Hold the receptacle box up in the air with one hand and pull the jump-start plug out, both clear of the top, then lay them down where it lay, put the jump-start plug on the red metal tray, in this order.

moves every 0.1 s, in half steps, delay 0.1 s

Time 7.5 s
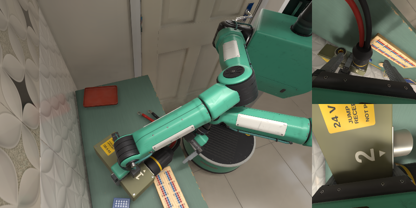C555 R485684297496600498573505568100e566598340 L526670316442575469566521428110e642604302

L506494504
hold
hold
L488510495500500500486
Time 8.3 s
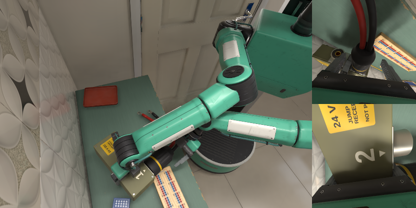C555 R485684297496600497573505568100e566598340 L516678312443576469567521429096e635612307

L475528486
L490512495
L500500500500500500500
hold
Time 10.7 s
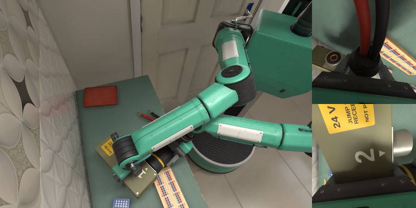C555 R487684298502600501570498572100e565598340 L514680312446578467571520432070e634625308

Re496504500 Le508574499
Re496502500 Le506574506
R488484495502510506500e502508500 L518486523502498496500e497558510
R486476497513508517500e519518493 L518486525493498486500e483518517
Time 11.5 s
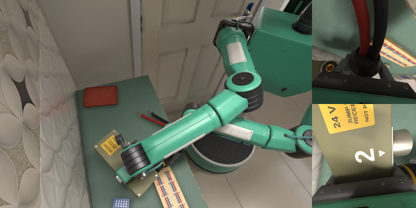C555 R486680300480596521568499573100e575603337 L516680314460579453573496432070e629635315

R487474493518508525500e514534497 L524488528489500481500e477492516
R487486491498510504500e486506505 L520486531504502498500e501498490
R489498491481510485500e465486513 L521486535517500513500e520510470
R489500489474512478500e455478515 L519486537522500520500e529520464
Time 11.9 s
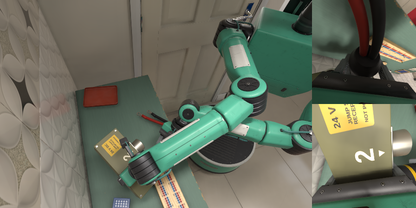C555 R486681299481596520569499573100e575604337 L517680315460580454573497431070e629635314

R491502489474512476500e449478518 L519484535524498522500e531526466
R504506496476508472500e453476520 L512484521524500522500e532528470
R508504501482504475500e465482517 L509488509520500521500e526526476
R506496502e483492511 L507482508e511514487
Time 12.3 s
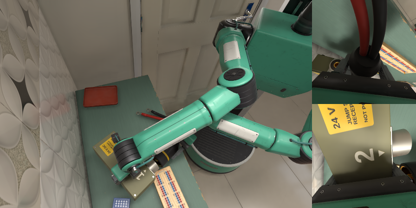C555 R485683298499600501573500568100e565599340 L519679319448579467572519433070e636641308

R506492502500500496500e498500506 L506484506504500504500e500506496
Re504502502 Le498502500
Re502504504
Re502502502
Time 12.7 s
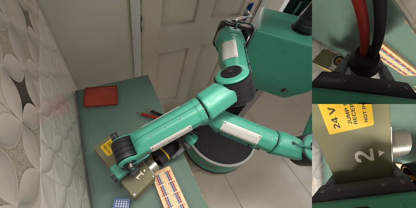C555 R485683297500600499573500568100e565598340 L519678320447578467572520433070e637641308

Re502502504
Re502504504 L506492504504500500500
hold
hold
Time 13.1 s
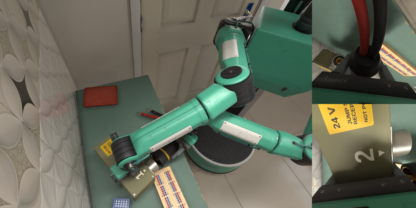C555 R485684297501600500573500568100e564598340 L519678319447579468572521433070e637641308

R497488512 L505490510e496512502
R492488523 L503492516500502502500e496512502
R481490542504500502500 L502494526
R474492556504502504500 L502496532502502502500
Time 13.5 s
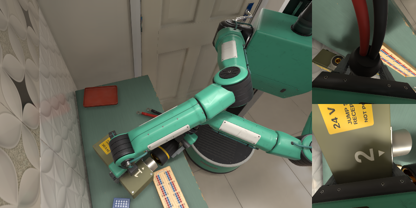C555 R482684301500600500573500568100e563599340 L519679322447578468571521433070e636642309

R469502571 L503506540502504502500
R468508575504502502500 L501514542500506502500
R468514577504502502500 L501522542
R472520574504504502500 L501526538502504500500
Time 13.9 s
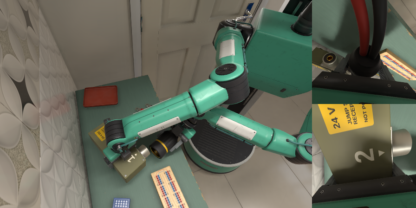C555 R474689319498600501574500567100e560598342 L518684331445578469569521430070e634645311

R480526576 L500534532502504500500
R489528569504502502500e490508505 L498536526502504502500
R501528562e496506502 L498538520
R510526551e500508500 L497534510500502500500
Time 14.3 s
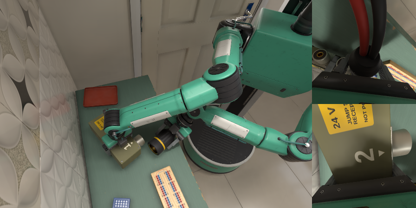C555 R471696332497600502575501566100e556599343 L517693336444578471567522429070e633649314

R513522533504500500500e506510500 L498528504
R511516515e504512500 L502522502
R508510503 L504516502
R504506502 L504512504
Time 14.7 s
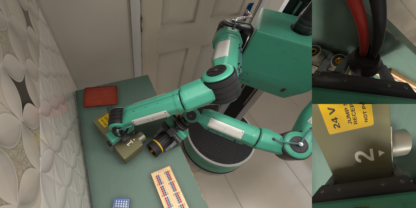C555 R472703336498600502575500567100e555601343 L516700335444578471566521428070e633653316

L504506504
R504500502 L504504504
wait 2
L504502504
R502510502493502513510 L502504504498498500520
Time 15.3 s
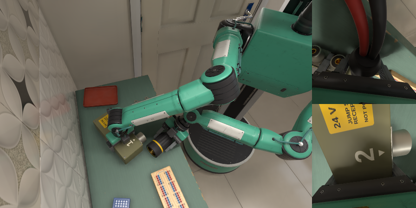C555 R472703336498600503575500567100e555602343 L516700335444578471566521428070e633653316

hold
L502500500
L502498498500500500500
R504494502 L506496500
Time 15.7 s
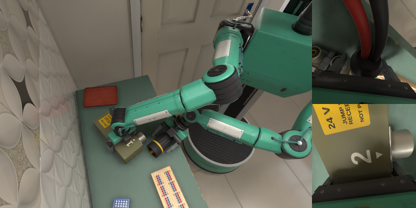C555 R472705336493600500575505566110e556601342 L516701336444578471567521429090e632653317

R506472504 L516480505
R508448501 L529462514
R508424501 L542442523e516486477
R510412501 L552430522500500500520e520482472
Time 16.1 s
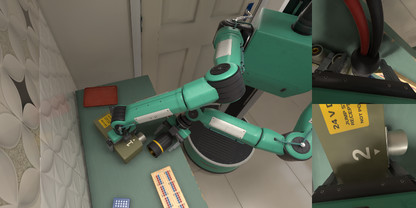C555 R473697336493600500575506566110e559596342 L520695338444578471567521429090e635651313

R516414503500494498500 L563426511e533478461
R524432504500486498500 L574434492
R526458502498478498500 L580442472
R528482500496468496500 L583448458
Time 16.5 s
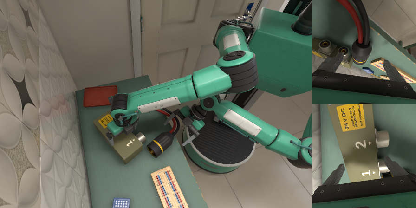C555 R477681336494600498568506573110e565586344 L536679337444577471567521428110e645645303

R530496502496464494500 L583452452e572484448
R532498504496464494500 L585452451e577486452
R535498505496464494500 L585450453
R536498503496464494500e497476512 L585450453
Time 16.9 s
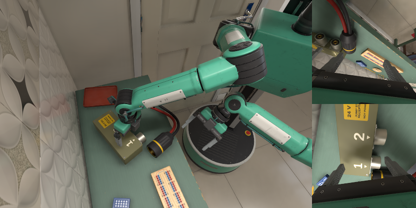C555 R484680336499600494546506589110e566580346 L554669327444577471566521428110e661641292

R536498503496464494500 L583452454
R535498505496464494500 L575456458
R535498505496464494500 L560466467
R535500505496464494500 L540476477
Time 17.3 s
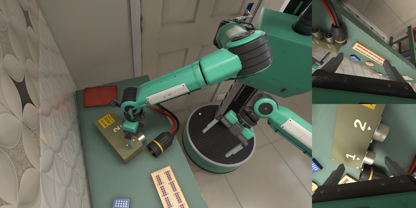C555 R490681337505599491523508597110e566575349 L569660318444577471567521428110e677636285

R534500503496464494500 L521486488
R534500503496464494500
R535498505496464494500
R535498505496464494500
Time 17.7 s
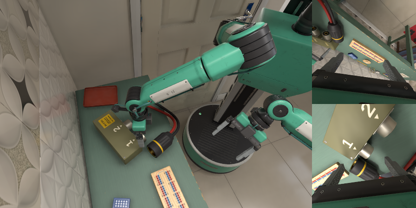C555 R498681338512599490496511599110e566571351 L572658316444578471567521428110e680635284

R535498505496464494500
R535498505494464494500
R535498505496466494500
R535500507496464496500
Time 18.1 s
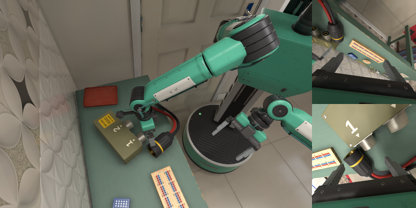C555 R506681339519598491466516593110e567567353 L572658316444578471567521429110e680635284

R535498505496464496500e510502495
R533498506496464494500e513508491
R535500505496466494500
R531498506496468494500
